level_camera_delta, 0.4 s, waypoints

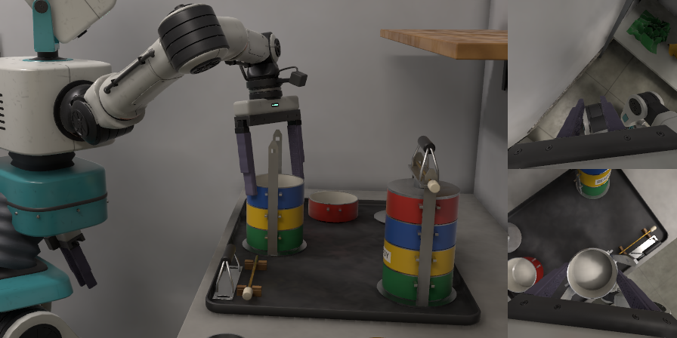R 43 313 1173, 12 98 -14, -77 0 -63, 111. L -436 676 1528, 36 93 5, 64 -21 -74, 40. Base. Camera 1265, 0 24 97, 100 0 0

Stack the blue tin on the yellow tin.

R500501500500501500513 L499500500500500500500 B500500501
